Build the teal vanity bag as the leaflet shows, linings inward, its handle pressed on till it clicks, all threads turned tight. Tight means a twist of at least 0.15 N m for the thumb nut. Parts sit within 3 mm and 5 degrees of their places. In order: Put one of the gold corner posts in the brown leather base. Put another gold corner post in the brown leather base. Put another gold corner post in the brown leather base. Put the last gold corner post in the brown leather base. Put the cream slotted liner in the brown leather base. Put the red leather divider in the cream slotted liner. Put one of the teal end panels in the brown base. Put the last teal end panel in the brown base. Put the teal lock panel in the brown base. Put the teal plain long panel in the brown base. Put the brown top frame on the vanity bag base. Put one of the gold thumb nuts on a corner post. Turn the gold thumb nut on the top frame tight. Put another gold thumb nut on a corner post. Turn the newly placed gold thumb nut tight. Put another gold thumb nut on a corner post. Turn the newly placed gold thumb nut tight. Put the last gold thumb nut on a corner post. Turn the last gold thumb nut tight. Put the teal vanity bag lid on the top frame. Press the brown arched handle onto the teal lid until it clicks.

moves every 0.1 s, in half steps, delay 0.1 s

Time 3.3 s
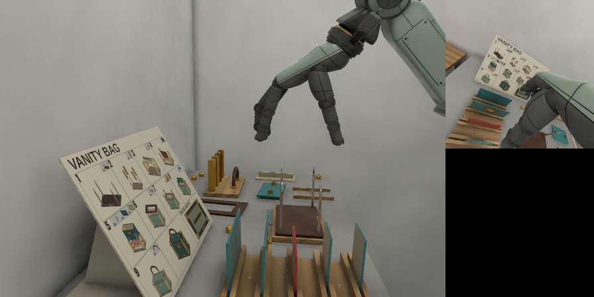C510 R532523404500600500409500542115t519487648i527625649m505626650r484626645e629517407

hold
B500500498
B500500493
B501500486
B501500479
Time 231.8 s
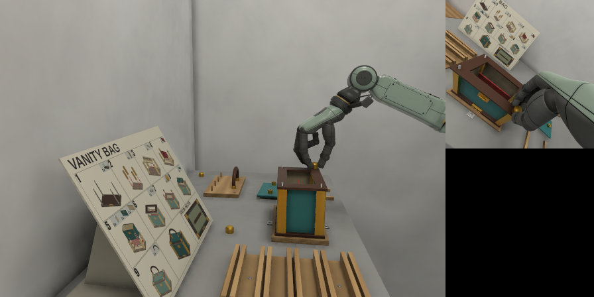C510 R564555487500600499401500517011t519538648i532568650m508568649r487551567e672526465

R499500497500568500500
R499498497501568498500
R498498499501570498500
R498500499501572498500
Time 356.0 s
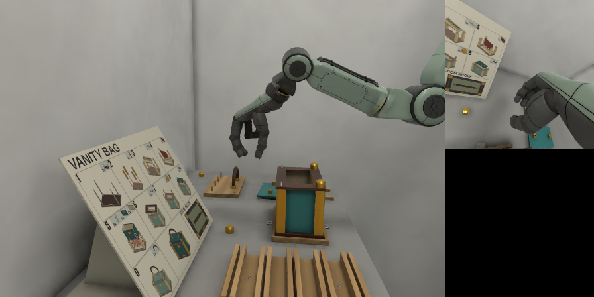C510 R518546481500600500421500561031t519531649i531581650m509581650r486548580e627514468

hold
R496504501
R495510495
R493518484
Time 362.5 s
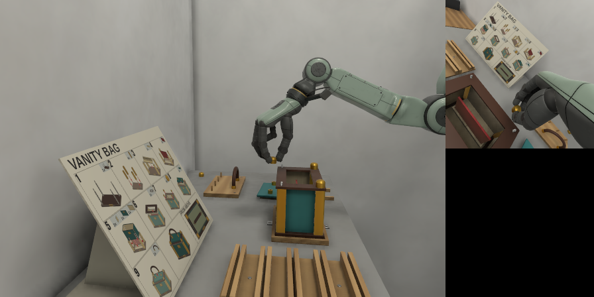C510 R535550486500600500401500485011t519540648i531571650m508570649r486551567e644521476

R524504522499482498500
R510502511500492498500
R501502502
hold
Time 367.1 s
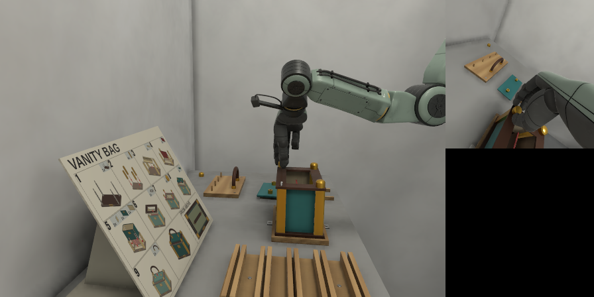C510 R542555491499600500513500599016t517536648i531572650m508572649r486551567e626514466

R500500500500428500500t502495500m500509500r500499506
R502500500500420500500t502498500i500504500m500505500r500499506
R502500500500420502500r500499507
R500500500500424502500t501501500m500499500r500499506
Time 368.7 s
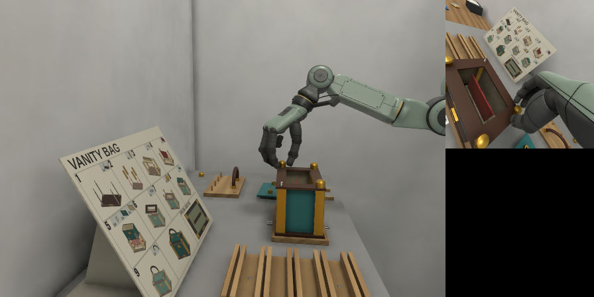C510 R541555491500600501409500459027t520533648i531579650m508580649r487549579e643520481

R500500500499422498500
R500500502500420498500
R500500500500416500500
R500498500499420498500
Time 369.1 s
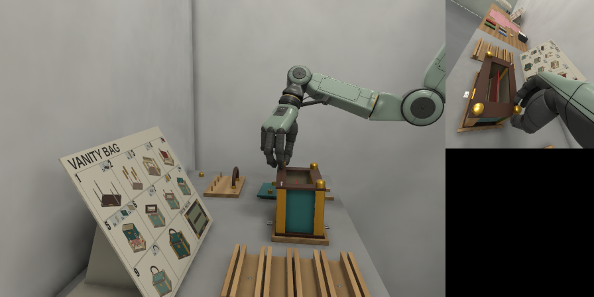C510 R541555491500600501442501419027t520533649i531579650m508580649r487549579e633515486

R500498500499452498500
hold
hold
hold
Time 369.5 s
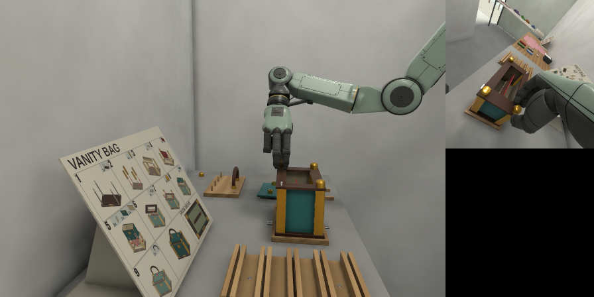C510 R541555491500600500476500403027t520533649i531579650m508580649r487549579e623509490

hold
Rt500502500i500498500m500499500
Rt500504500i500495500m500496500
Rt500504500
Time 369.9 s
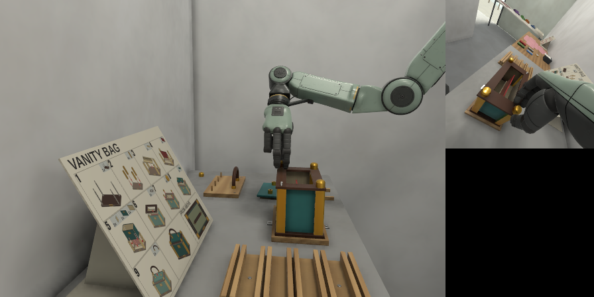C510 R541555491500600500476500403027t520533648i531579650m508580649r487549579e623509490

Rt500504500i500495500m500496500
Rt500504500i500495500m500496500
Rt500499500i500495500m500496500
Ri500495500m500496500
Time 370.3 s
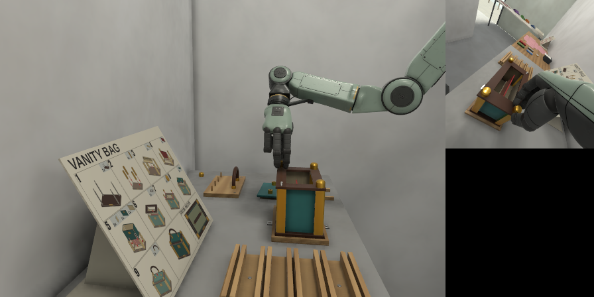C510 R541555491500600500476500403016t520537649i531572650m508574649r487549579e623509490

Ri499500500m500496501
Rm500496500
Rm500495500
Rt500504499i500497499m500498499
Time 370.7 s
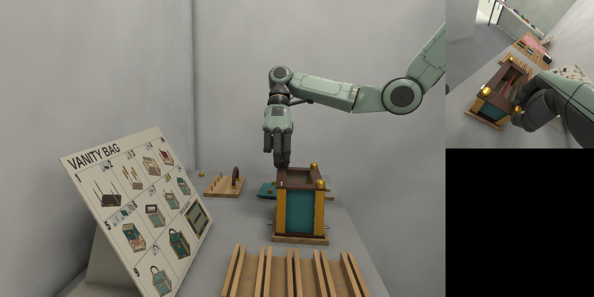C510 R541555491500600500476500403016t519535649i531571650m508570650r487549579e623509490

Rt501510498i499493498m500496498r500500498
Rt501514496i499491497m500494496r500500496
Rt501511497i499493498m500495497
R500498500500508500500r500500497
R500498500500540500500r500500497
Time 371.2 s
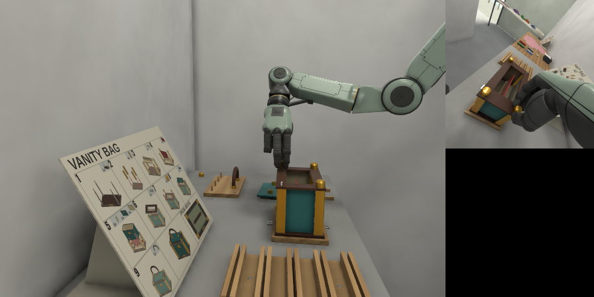C510 R541555491500600500475500403012t520538648i531569650m508569649r487549576e623509490

R500498500500572500500r500500497
R502498500500584500500t501511497m500495498r500501497
R502498500500582500500t501513497i498493498m499494498r500501497
R500500500502578500500t502514496i498492497m499493497r500501497
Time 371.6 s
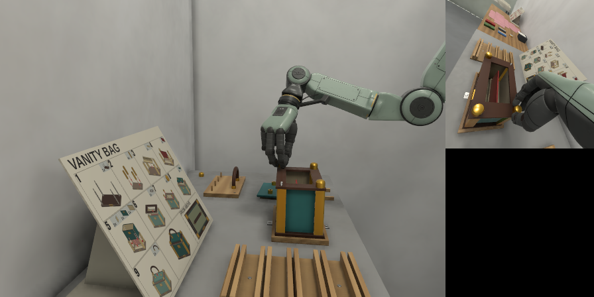C510 R541555491501600500424500435012t519538648i531569650m508569650r487550571e638518484

R500500500502574500500t503515496i498491497m499492497r500501497
R500498500501570502500r500501497
R500498500501568502500r500501498
R500498500500566500500
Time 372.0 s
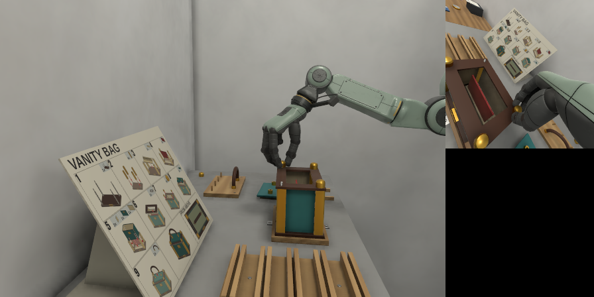C510 R541555491500600500402500478011t519538648i531569650m507568650r486551568e647522478

R500498500500566500500
R500498498502566500500
R500498498502564500500
R500498500500564500500
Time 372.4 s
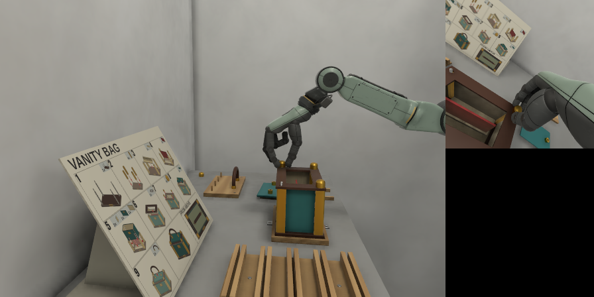C510 R541555491500600500406500534011t519538648i531569650m507568650r486551568e652524472

R500498500500564500500
R500498498500566498500
R500498498500568498500
R500498498500572498500
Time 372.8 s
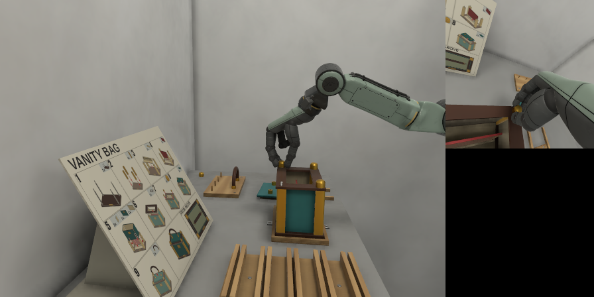C510 R541555491500600499435500576011t519538648i531569650m507568650r486551568e647522469

R499498498500576498500
R498498500500578498500
R498498500500582498500
R500498500499584498500
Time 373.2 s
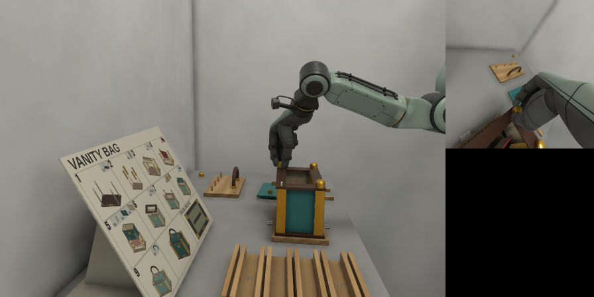C510 R541555491499600500481500598011t519538648i531569650m507568650r486551568e637519467

R500498500499568498500
R500498500500534498500
hold
hold
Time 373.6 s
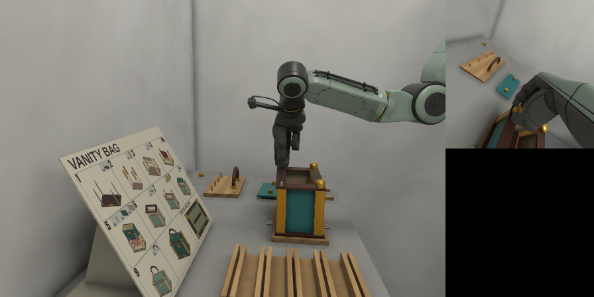C510 R541555491499600501520499598011t519538648i531569650m507568650r486551568e625513465

R500498500499496498500t502510497i499494498m500496498
R500498500498494500500t501504499i500498499m500499499
R500498500498494500500t499500500i500501500m500501500
R500498500500494500500t500499500
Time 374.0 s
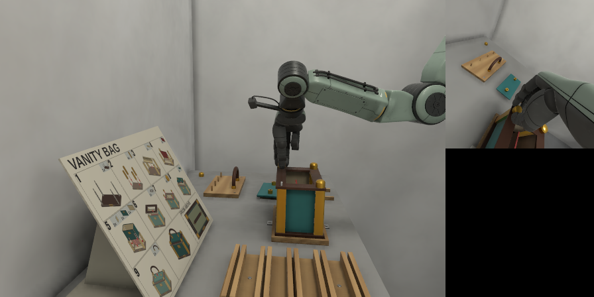C510 R541555491500600500518500598012t519537648i531569650m507569650r486551568e625513465

R500498500500490500500m500501500
R500500500500482500500t500499500i500501500
R500500500500456500500t500498500i500502500m500502500
R500500498500430500500t500494500i500508500m500508500r500499503
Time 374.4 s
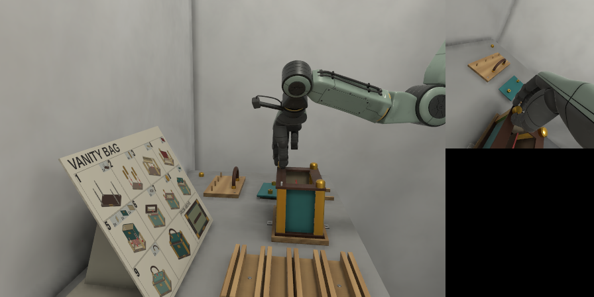C510 R541555491500600500498500600017t519535649i531571650m507571650r486551568e630516466

R502500499500420500500i500508500m500511499r500499506
R502500500500420500500t500497500r500497508
R500502502500424502500t500501500m501503500r500498508
R500502500498428501500t501503500m501499501r500499506
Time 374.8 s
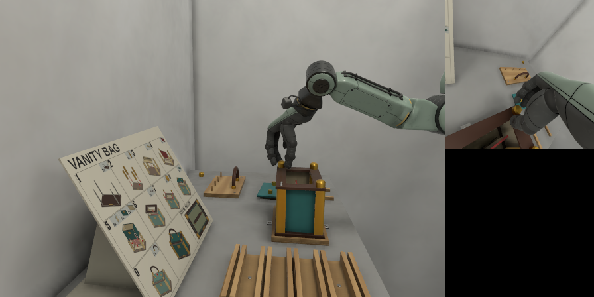C510 R541555491501600500441500581030t519531649i531579650m508581649r487548576e645522469

R502502500498432500500
R502500500500434502500m500499500
R500500500500434502500r500500501
R500502500500436502500
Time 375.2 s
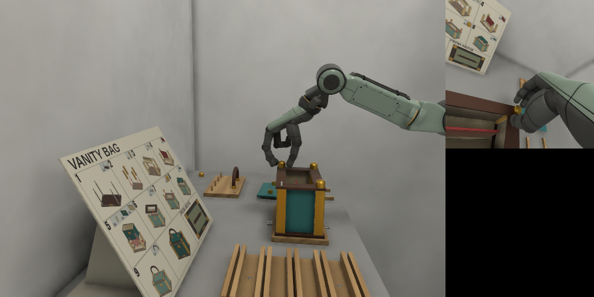C510 R541555491501600500412500547027t520533649i531579650m508579650r487548579e651523471

R500500500498436500500
R500500500498436500500
R500500502498436500500
R500502502498434500500
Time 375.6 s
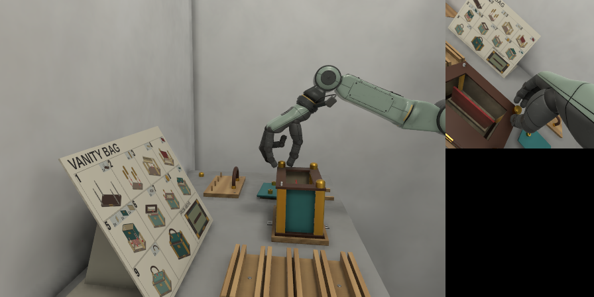C510 R541555491500600501400501493027t520533649i531579650m508579650r487548580e650523476

R500500500498432500500
R500500500498430500500
R500500500498426500500
R500500500500422500500
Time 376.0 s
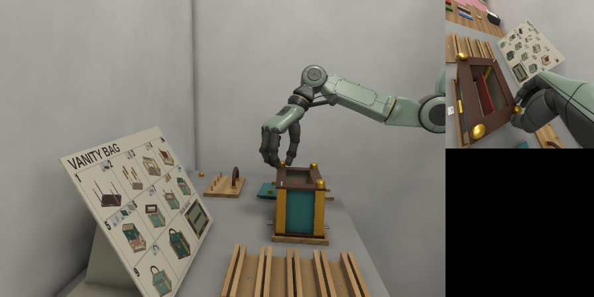C510 R541555491500600500419500442027t520533649i531579650m508579650r487548580e640519482

R501500502500418498500
R500500500499416498500
R500500500499420498500
R500500500500450498500
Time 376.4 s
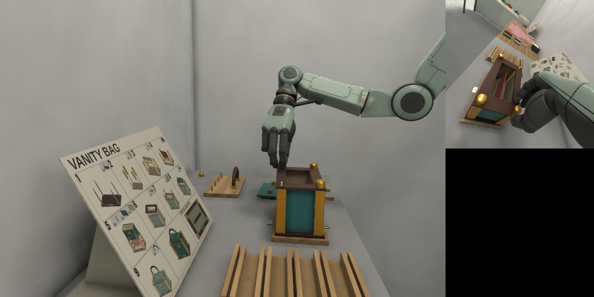C510 R541555491499600500469500405027t520533649i531579650m508579650r487548580e625510489

R500498500500482498500
hold
hold
Rt500501500i500497500m500498500
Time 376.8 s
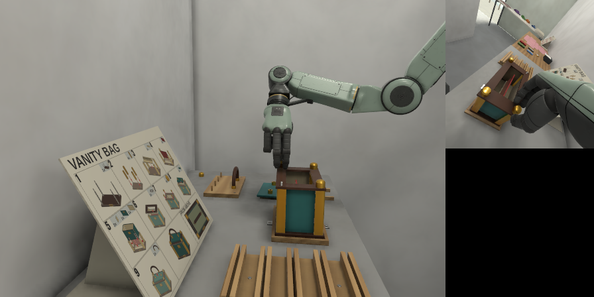C510 R541555491500600500476500403027t520533649i531579650m508579650r487548580e622509490

Rt500505500i500494500m500495500
hold
Rt500504500i500494500m500495500
Rt500504500i500494500m500495500
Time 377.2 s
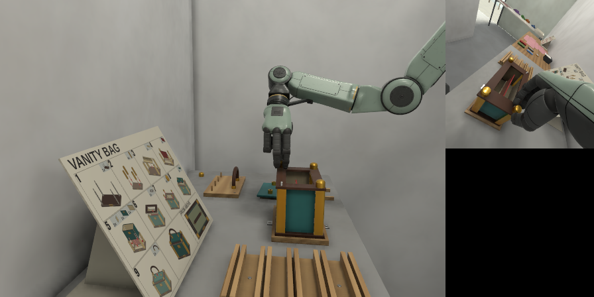C510 R541555491500600500476500403018t520537649i531573650m508575650r487548580e622509490

Rt500499500i500494500m500495500
Ri499499499m500495500
Rt500505499i499497499m500499499
Rt501513497i499494498m500497498r500500497
